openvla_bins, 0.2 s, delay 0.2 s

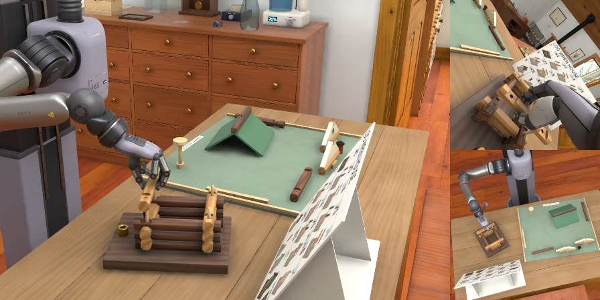R -148 67 1162, 11 92 37, 99 -8 -9, 16, tips 12 24 104, 20 52 105, 5 53 105, -9 36 47. Base. Camera 643, 2 -92 -38

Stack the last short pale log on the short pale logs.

127 130 129 129 127 129 3 128 128 128 128 128 128 128 128 128 128 128 128 128 128 128
